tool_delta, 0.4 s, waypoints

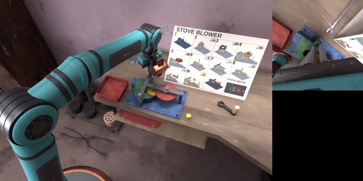R 24 679 671, 0 100 0, 88 0 48, 12. Camera 1583, -6 77 63, 100 7 0

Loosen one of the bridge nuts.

R500500499499501378488
